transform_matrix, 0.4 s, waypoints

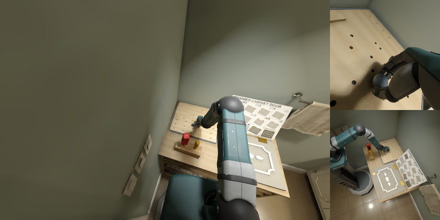R 641 77 47, 0 0 -100, 99 11 0, 26, tips 16 26 124, 24 68 125, 6 67 125. Base. Camera 13 194 967, 60 18 -78, 28 -96 0
matrix: -0.106 0.994 -0.004 0.641 0.994 0.106 0.000 0.077 0.000 -0.004 -1.000 0.047; gripper: 0.026; thumb: 0.016 0.026 0.124; index: 0.024 0.068 0.125; middle: 0.006 0.067 0.125
base: 0.000 0.000 0.000

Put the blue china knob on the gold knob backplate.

matrix: -0.106 0.994 -0.004 0.639 0.994 0.106 0.000 0.075 0.000 -0.004 -1.000 0.064; gripper: 0.012; thumb: 0.016 0.039 0.121; index: 0.023 0.062 0.123; middle: 0.006 0.061 0.123
